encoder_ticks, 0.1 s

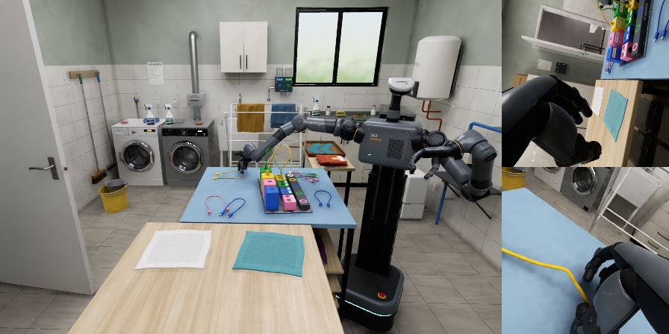R joints 60 93 -122 57 99 -47 125, 287 -869 10, 18 -10 -98, -73 -68 -6, 18, tips 18 23 107, 26 70 109, 6 44 75, -13 40 67. L joints 27 44 15 107 -92 84 110, 535 203 319, 63 -20 -75, -1 97 -26, 36, tips 17 -20 123, 26 -73 125, 6 -73 124, -15 -73 121. Torso joints 704. Base. Camera 1804 270 736, -77 -54 -34, -57 82 0
2728,3101,658,2699,3173,1509,3472,18,18,23,107,26,70,109,6,44,75,-13,40,67,2351,2543,2216,3270,1003,3002,3297,36,17,-20,123,26,-73,125,6,-73,124,-15,-73,121,704,0,0,2048

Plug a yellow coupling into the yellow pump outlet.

2700,3073,663,2674,3189,1521,3475,18,18,23,107,26,70,109,6,44,75,-13,40,67,2352,2543,2215,3268,1002,3002,3297,36,16,-21,123,26,-73,125,6,-73,124,-15,-73,121,704,0,0,2048
